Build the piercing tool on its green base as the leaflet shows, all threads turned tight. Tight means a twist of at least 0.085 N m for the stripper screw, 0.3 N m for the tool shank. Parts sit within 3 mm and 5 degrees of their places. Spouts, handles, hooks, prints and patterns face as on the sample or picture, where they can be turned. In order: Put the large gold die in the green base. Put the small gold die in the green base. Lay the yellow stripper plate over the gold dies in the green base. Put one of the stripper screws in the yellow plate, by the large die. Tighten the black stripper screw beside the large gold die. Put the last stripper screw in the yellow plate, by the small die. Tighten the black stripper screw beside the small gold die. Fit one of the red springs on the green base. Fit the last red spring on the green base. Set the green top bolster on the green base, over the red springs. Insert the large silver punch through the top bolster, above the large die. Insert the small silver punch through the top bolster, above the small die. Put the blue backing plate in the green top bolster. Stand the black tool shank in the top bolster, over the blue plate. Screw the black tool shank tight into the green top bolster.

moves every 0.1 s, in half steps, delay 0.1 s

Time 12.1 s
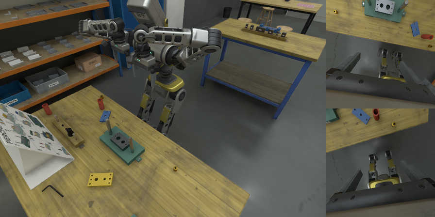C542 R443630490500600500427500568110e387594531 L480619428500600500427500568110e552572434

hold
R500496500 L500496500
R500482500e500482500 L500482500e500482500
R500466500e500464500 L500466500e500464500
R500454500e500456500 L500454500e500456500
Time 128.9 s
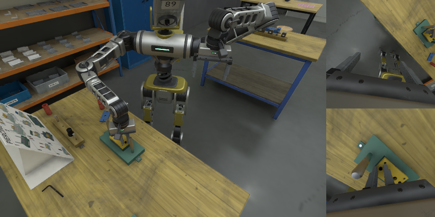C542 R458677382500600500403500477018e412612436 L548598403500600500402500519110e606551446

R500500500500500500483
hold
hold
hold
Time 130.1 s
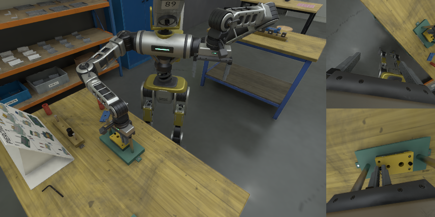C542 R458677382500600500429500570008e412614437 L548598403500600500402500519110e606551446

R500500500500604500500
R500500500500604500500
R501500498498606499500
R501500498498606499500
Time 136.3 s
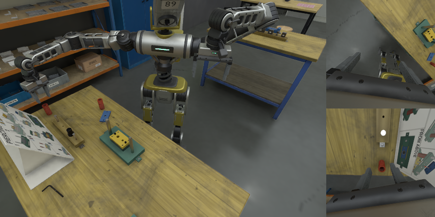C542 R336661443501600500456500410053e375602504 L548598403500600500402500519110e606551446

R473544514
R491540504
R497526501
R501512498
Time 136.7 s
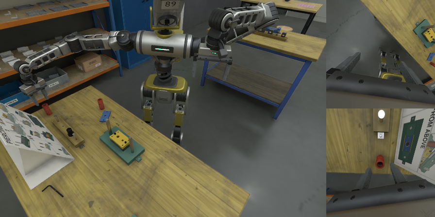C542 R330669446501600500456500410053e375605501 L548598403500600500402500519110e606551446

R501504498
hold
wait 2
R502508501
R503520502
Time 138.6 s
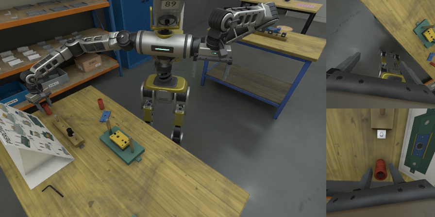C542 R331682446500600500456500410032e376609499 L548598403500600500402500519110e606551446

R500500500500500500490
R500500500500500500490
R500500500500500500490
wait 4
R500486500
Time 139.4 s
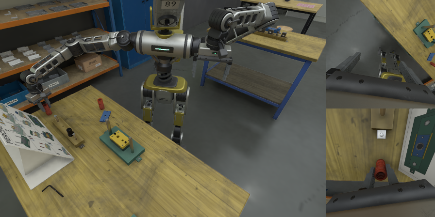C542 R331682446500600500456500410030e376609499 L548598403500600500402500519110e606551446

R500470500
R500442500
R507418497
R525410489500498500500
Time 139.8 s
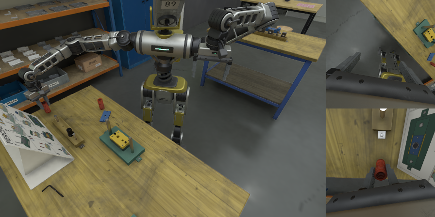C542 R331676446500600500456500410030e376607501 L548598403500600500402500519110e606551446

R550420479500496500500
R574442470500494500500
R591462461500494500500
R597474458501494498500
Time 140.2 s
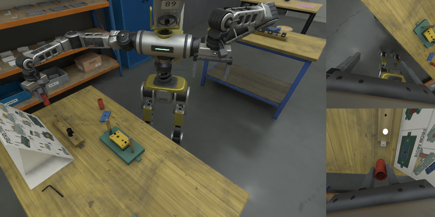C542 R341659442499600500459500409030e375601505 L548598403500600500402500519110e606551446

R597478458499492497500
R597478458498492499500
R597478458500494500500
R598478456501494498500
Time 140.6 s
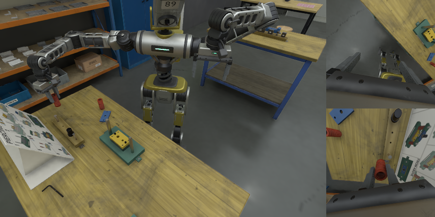C542 R359654434499600500463500407030e375602504 L548598403500600500402500519110e606551446

R597478458499492497500e500512458
R596478457498492499500
R597476458500492500500
R597478458501492498500
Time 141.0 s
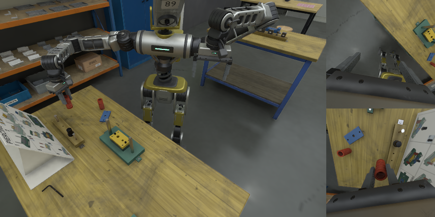C542 R383649424500600500468499405030e376605495 L548597403500600500402500519110e606550446

R596478457500494500500
R597478458500494500500
R599476459500492500500e522500425
R596476460499492497500e524476426
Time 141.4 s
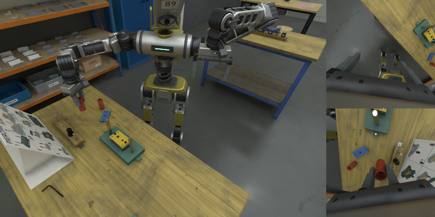C542 R405644415499600500473500404030e379610479 L548598403500600500402500519110e606551446

R596478460499494497500e528466426
R592484460500494500500e530460431
R583494463500494500500e533470438
R557516476500496500500e524498461
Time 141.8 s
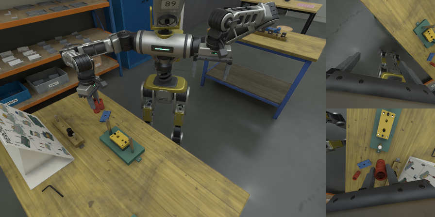C542 R426640406500600500479500402030e385603462 L548598403500600500402500519110e606551446

R531536488e513516482
R512536496
R503526499498498499500
R500514500
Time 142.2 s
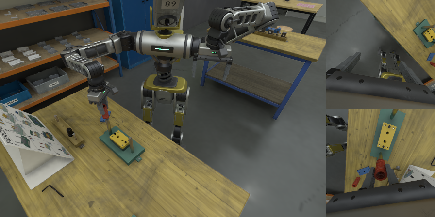C542 R434645402500600500480500402030e389604456 L548597403500600500402500519110e606550446

R498504499500500500500
hold
hold
hold
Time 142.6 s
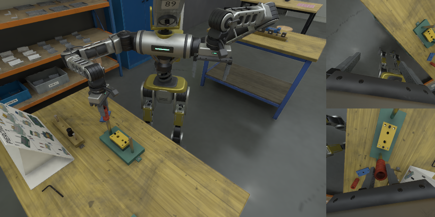C542 R434647402500600500481500402030e389605457 L548598403500600500402500519110e606551446

R502504501
R503510502
R502514501
R500516500
R500520500
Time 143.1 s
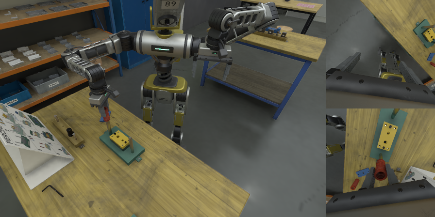C542 R434649402500600500481500402030e389606457 L548598403500600500402500519110e606551446

R500524500
R500526500
R499528502
R500536500
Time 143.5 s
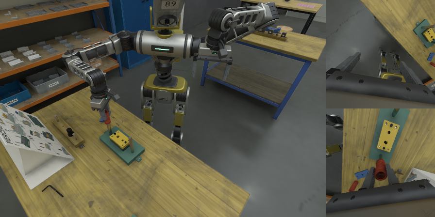C542 R434654402500600500481500402030e389608457 L548598403500600500402500519110e606551446

R500548500
R500556500
R500558500
R500556500
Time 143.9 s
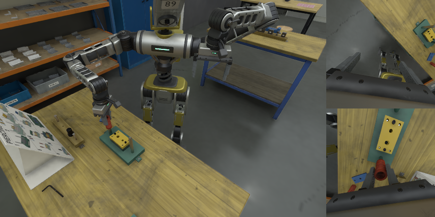C542 R434664403500600500481500402030e389612458 L548598403500600500402500519110e606551446

R502550501
R502536501
R500520500
R500508500
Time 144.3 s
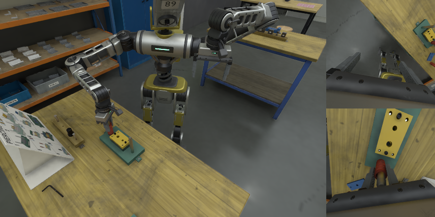C542 R434675403500600500481500402030e390617459 L548598403500600500402500519110e606551446

hold
hold
R500502500500500500516
hold
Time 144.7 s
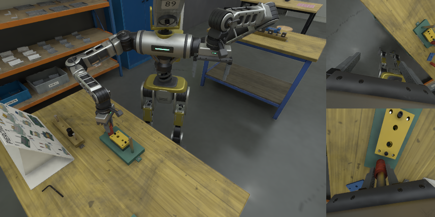C542 R434676403500600500481500402031e390617459 L548598403500600500402500519110e606551446

hold
hold
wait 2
R500486500
R500468500
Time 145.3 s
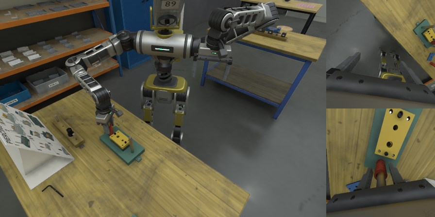C542 R434676403500600500481500402046e390617459 L548598403500600500402500519110e606551446

R500442500
R499420502
R493410515501496498500
R485416533502492497506
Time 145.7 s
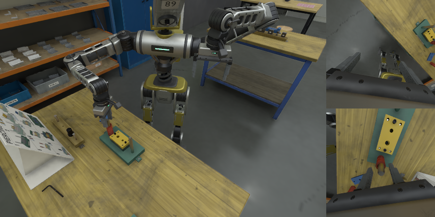C542 R434665403500600500481500402046e389613458 L548598403500600500402500519110e606551446

R471448560501484494500
R461484581503478490500
R456506593504476489500
R456514597502476489500
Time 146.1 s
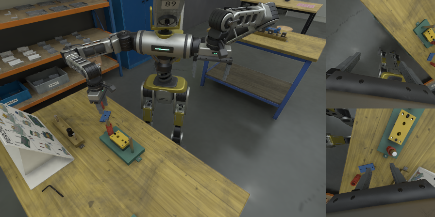C542 R427653417505600502494502400052e382608470 L548598403500600500402500519110e606551446

R456516597502476489500
R454516596502474489500
R454516596502474489500
R454516596500476488500
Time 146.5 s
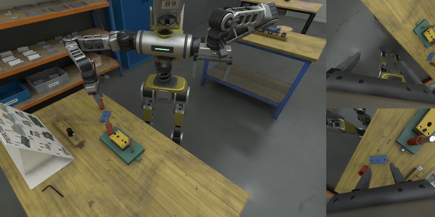C542 R417656439513599504514502401052e375604496 L548598403500600500402500519110e606551446

R456520593500476488500
R461526584502478489500e522464592
R472540558501484494500
R484548530500492496500
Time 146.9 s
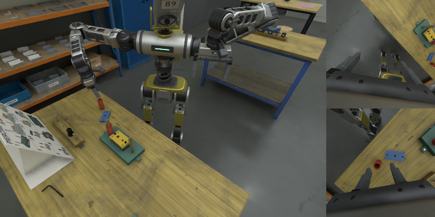C542 R409662458520598507530501405052e378594520 L548598403500600500402500519110e606551446

R493542512
R498528503
R500514500
hold
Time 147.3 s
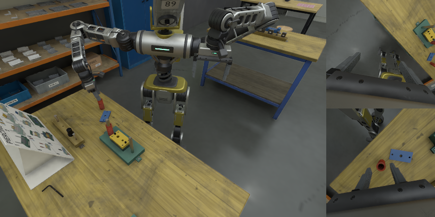C542 R408670460522597508532500405052e379593523 L548598403500600500402500519110e606551446

hold
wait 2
R500508500
R500520500
R500534500
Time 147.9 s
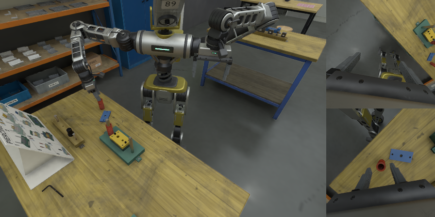C542 R407670460521597508532500405052e379593522 L548598403500600500402500519110e606551446

R500544500
R500540500
R500532500
R500522500497500501500
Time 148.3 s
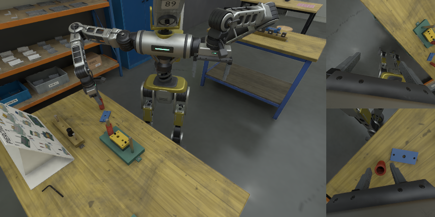C542 R407679460521597508532501405052e378595519 L548598403500600500402500519110e606551446

R500514500
R500506500
hold
hold
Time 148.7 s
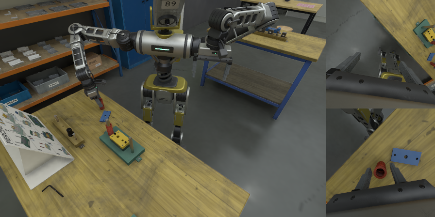C542 R407682460521598507532500405052e378596518 L548598403500600500402500519110e606551446

R500500500
R500500500500500500460
R500500500500500500460
R500500500500500500466
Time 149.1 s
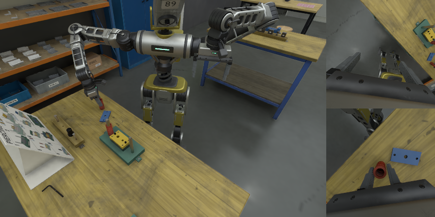C542 R407682460521598507532499405035e378596518 L548598403500600500402500519110e606551446

hold
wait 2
R500488500
R501472498
R509452489
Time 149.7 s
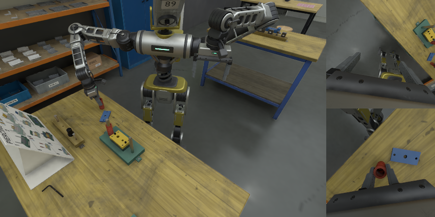C542 R407680460521598507532499405030e378595518 L548598403500600500402500519110e606551446

R516436477
R532436454
R545446433
R555458421
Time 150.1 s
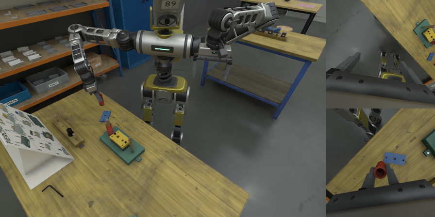C542 R411669455521598506532499405030e377596517 L548597403500600500402500519110e606551446

R558464416
R558466416
R558468416e508526393
R559468417e518512389
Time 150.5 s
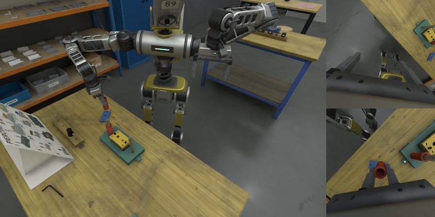C542 R425660434521598507532500405030e376605495 L548598403500600500402500519110e606551446

R559466417e524508393
R557466417
R557466417
R558466416
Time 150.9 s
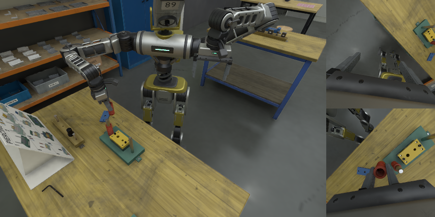C542 R436654418521598507532500405030e381607471 L548598402500600500402500519110e605551446

R559468417
R559468417
R558466416
R557466417
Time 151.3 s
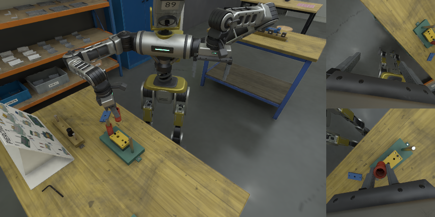C542 R451646398521598507532500405030e393606451 L548598403500600500402500519110e605551446

R557468417
R555476421
R550486428
R534510451
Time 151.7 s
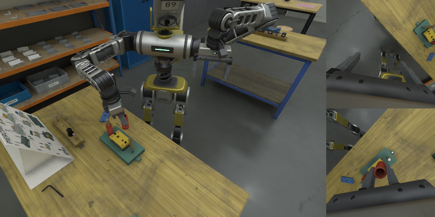C542 R461640382521597507532500405030e410601436 L548598403500600500402500519110e605551446

R516532473
R503538490
R499526497
R500512500
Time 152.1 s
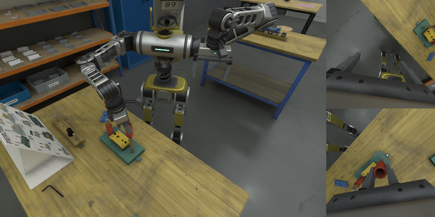C542 R467645375521598507532500405030e418602432 L548598403500600500402500519110e605551446

R500504500
hold
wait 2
R499504502
R497512501
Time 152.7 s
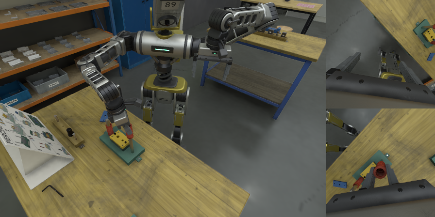C542 R467647375521598507532500405030e418603432 L548598403500600500402500519110e605551446

R498516499502500501500
R500516500
R502520501
R500524500
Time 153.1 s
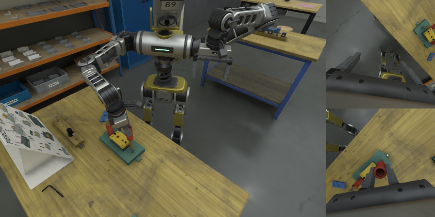C542 R466650375521598507532500405030e418605432 L548598403500600500402500519110e605551446

R500526500
R500528500
R500536500
R500548500
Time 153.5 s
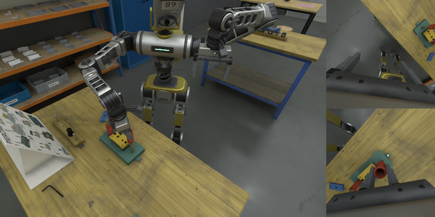C542 R466656375520598507532500405030e418608432 L548598403500600500402500519110e605551446

R500556500
R500558500
R500556500
R500550500
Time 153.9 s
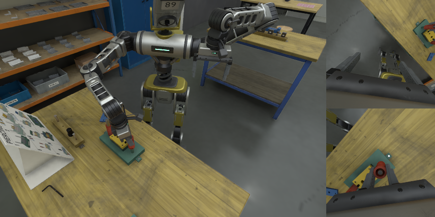C542 R466667375521598507532500405030e419613433 L548598403500600500402500519110e605551446

R500536500
R500522500
hold
hold
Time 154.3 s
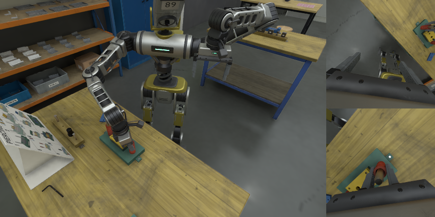C542 R466676375521598507532500405030e420617433 L548598403500600500402500519110e605551446

hold
R500502500500500500516
hold
hold
hold
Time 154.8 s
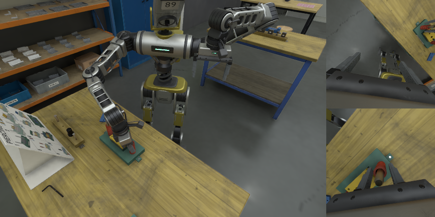C542 R466676375521598507532500405046e420617433 L548598403500600500402500519110e605551446

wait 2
R500486500
R500468500
R498440499
R496418502
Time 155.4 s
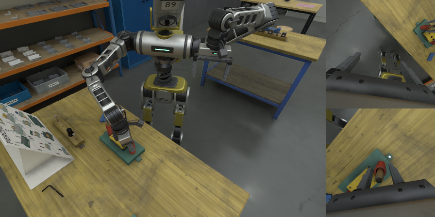C542 R466673375521598507532500405046e419616433 L548598403500600500402500519110e605551446

R485408510501502503500
R467412520501508505500
R439440536502514513500
R416470547502518515500
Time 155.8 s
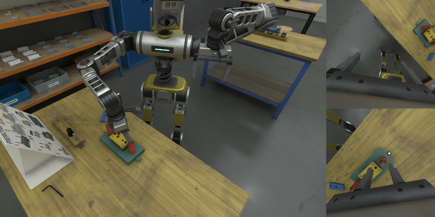C542 R463654377519598507530501405046e414607434 L548598403500600500402500519110e605551446

R404490555503520518500
R403498556503520518500
R403500556500520519500
R402500555500522519500
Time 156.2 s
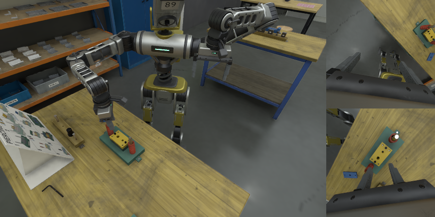C542 R446650386508599506517505402046e400604444 L548598403500600500402500519110e605551446

R402498555500522519500
R402498555500522519500
R403498556499520518500
R403498556498520520500
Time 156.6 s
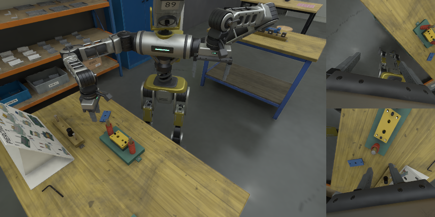C542 R424650399495600505500505400046e387603458 L548598403500600500402500519110e605551446

R408498552496520519500
R418498547498518515500
R442500535498512511500
R464500521500508507500
